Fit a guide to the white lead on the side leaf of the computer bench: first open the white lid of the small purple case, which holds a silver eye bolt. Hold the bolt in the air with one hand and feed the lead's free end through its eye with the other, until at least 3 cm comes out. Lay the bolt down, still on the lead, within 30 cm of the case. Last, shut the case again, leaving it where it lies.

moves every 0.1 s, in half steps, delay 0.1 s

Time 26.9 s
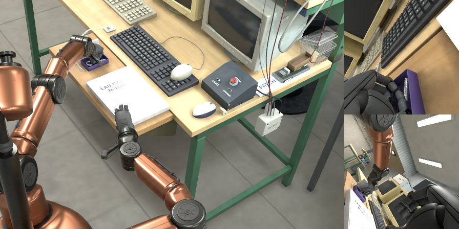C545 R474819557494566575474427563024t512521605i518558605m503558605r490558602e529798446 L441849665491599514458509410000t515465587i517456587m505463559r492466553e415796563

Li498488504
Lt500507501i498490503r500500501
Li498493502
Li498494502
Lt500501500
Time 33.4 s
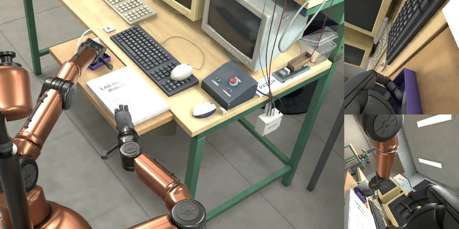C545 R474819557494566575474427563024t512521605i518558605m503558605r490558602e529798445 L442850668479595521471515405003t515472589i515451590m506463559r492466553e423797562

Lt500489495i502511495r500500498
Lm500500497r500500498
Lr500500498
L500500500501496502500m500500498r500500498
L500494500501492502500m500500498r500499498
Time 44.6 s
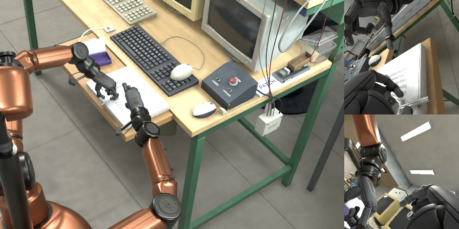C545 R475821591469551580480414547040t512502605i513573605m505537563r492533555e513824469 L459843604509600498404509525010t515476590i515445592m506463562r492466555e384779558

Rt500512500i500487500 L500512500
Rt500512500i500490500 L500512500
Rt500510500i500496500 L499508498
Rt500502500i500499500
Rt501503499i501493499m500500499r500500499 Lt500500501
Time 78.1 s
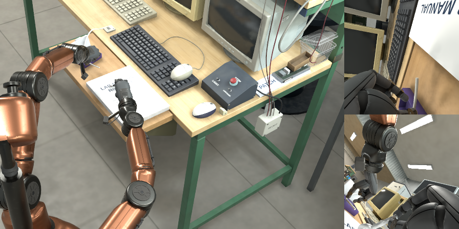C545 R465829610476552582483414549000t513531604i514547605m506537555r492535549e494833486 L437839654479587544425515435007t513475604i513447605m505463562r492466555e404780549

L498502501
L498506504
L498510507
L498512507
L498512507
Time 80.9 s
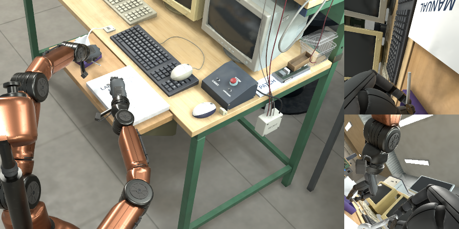C545 R461828612485553584489415551000t513531604i514547605m506537555r492535549e492832487 L438839656479587545422513439000t513469604i514456605m505464556r492466550e403783551

R473492507494518499500 L527488493495532514500r500500502
R475492506496518498500 L525490489495534514500t500494498i501505498r500500501
R475492506497518500500t500506498r500501499 L524490485495532514500t500494498i501506498m500499499r500500499
R476492508497518500500 L524496482495532514500t500496499i501505499
R482496509497514500500 L523500478495532514500
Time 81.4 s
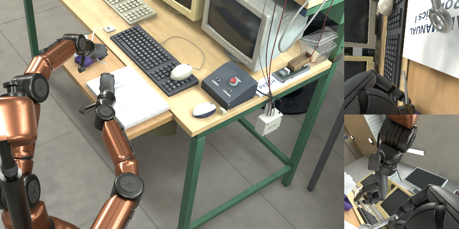C545 R455826614500556583498417556000t513531604i514547605m506537555r492535549e484829491 L445836653482586547407500464000t513468604i514455605m505463557r492465551e402787554

R488500507t499503499i500497499 L521506475495530514500
R495504506500502500500m500500501r500499501 L520508473497528512500
R499504508t500503499m500499502r500499502 L520508470497528512500t499496499i500503499m500501501r500500501
R499504506 L515506477497522510500m500501502
L508502487498510504500t499497499i500502499r500501502
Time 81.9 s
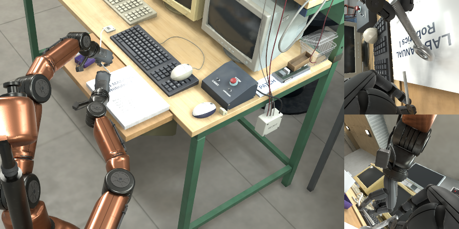C545 R452827617506557582501418557000t512531604i513548605m506537556r492535549e477828493 L450837647484586549401487492000t513470605i514455606m505463556r492465550e404789555

Lm500500502r500501502
Lt500498499m500500502
Lm500500502r500500502
Rt501504499
Ri501496499 Li500502500m500500501
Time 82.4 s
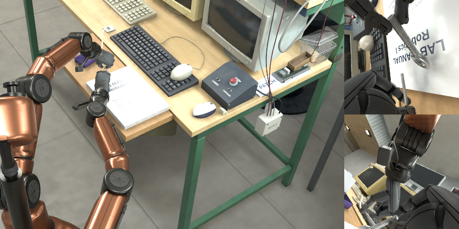C545 R452827617506557582501418557000t512531604i513548605m506536557r492535550e477828493 L451838646485586549401485496000t512470604i514455605m505464559r492466553e404789555

Lm500500501
hold
L496500495
Rt501505499i500495498m500501499 L492502493
Rr500500499 L490500493500500500500
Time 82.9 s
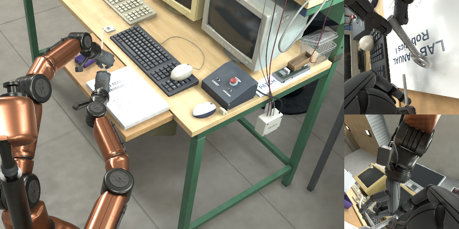C545 R452827617506557582501418557000t512531604i514548605m506536557r492535550e477828493 L451838645485586549401485497000t512470604i514454606m505464561r492466554e403789555

L491500492
Lr500500501
hold
L500498497
Lm500500501
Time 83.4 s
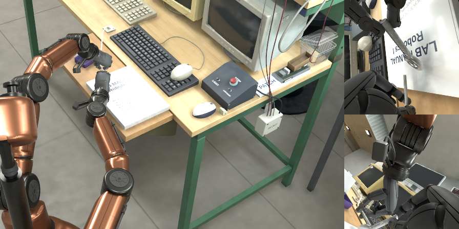C545 R452827617506557582501418557000t513531604i513548605m506537556r492535549e477828493 L449838644485586549401484497000t512470604i513454606m505464561r492466554e402787554

hold
R506498501
R510496503500502500500 L501496494
R510496503 L500494493
R511496502 L500494493
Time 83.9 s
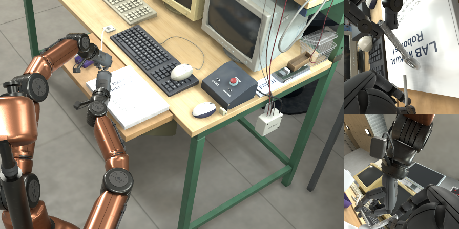C545 R453827618506557582502418557000t513531604i513548605m506537556r492535549e477828493 L449838644485586549401484497000t512470604i513454606m505464562r492466555e402787554

R511496502 L500494493
R512496503503502500500 L501494494
hold
R502500499500500500500
hold
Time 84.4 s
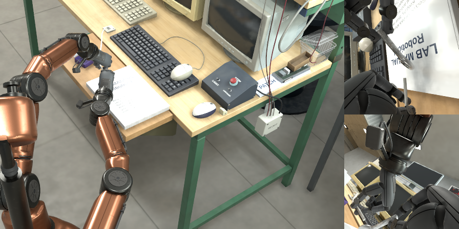C545 R456826619507556583502417556000t513531604i513548605m506537556r492535549e476828493 L449838644485586549401484497000t512470604i513454606m505464562r492466555e401786553

hold
L495502504499486496500
L489506513499472488500
L489508518499468488500t500498500
L489508518499466488500
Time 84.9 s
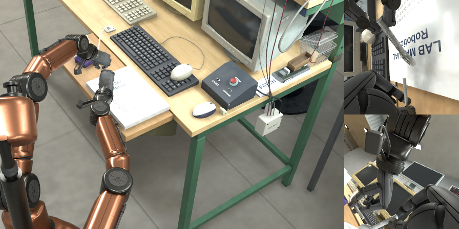C545 R456826619507556582502417556000t513531604i513548605m506537556r492535549e476828493 L448839645483587546402489484000t512470604i513454606m505464562r492466555e401786553

L490508520501466487500
L487508519501468487500
L487510519499468488500
L489508518500468490500
L490506517500470490500t500498500
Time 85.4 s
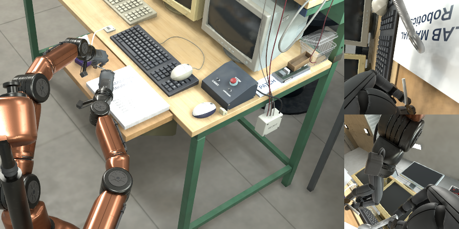C545 R456826619507556582502417556000t513531604i513548605m506537556r492535549e476828493 L444842651479590539411499455000t512470605i513454606m505464562r492466555e403786553

L491504514500474490500
L489504515501476492500
Rt502505499m500500499 L489502515500476493500i500503499
L491502514498476491500t500498499
L492504513500476493500
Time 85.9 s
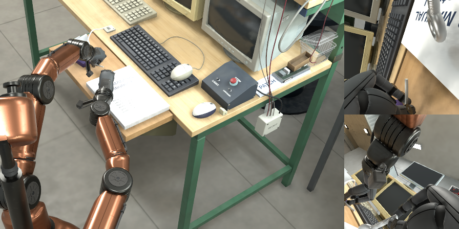C545 R456826619507556582502417556000t513531604i513548605m506538555r492535549e476828493 L442843655478592533425506434000t512469605i514455606m505464562r492466555e407787554

Rt500504498i500497499 L493502508501486494500
Rt500503499m500500501 L497498502502496499500
Rr500500501 L497498500
Rm500499502 L502500499500500500500
hold
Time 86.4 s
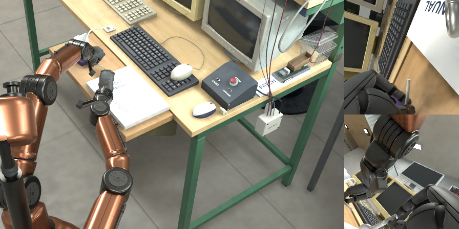C545 R456826619507556582502417556000t514531604i513548605m506537556r492535550e476828493 L441844656478592531431508428000t512469604i514456606m505464562r492466555e409788554

Lt501500500i500499500
L499498498t500503500i499495500r500500501
Lt500506500i499492500m500500501
Li499492500
hold
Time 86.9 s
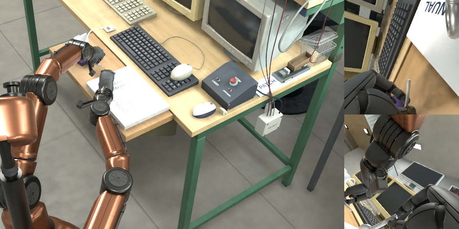C545 R456826619507556582502417556000t514531604i513548605m506537557r492535550e476828493 L441844656478592531431508428003t512472604i513451605m505464562r492466555e409788554

hold
Li500499500
hold
hold
L494498505
L489498508
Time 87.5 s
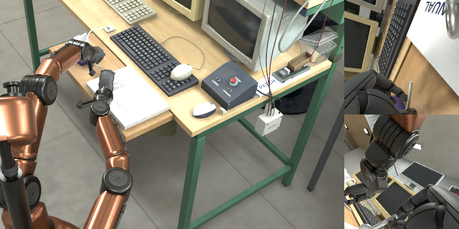C545 R456826619507556582502417556000t514531604i513548605m506537557r492535550e476828493 L441844656478592531431508428007t512474604i513447605m505464563r492466555e409788554

L484500509
Rt499503499r500500501 L487500509
L494498505
hold
hold
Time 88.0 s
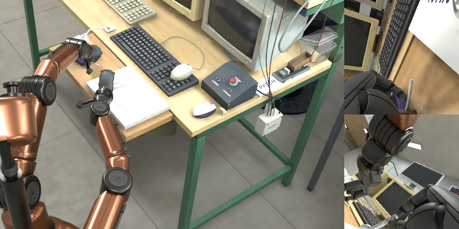C545 R456826619507556582502417556000t513531604i513548605m506537557r492535551e476828493 L438844659478592531431508428007t512475604i513447605m505464563r492466555e408790555

hold
hold
Lt500506500i500494500
Lt500508500i500491500
hold
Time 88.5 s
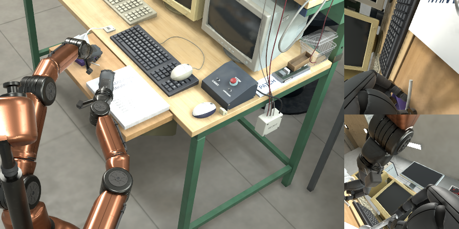C545 R456826619507556582502417556000t513531604i513548605m506537557r492535551e476828493 L438843659478592531431508428008t512476604i513446605m505464563r492466555e408790555

hold
hold
hold
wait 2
L494498505
L487498509
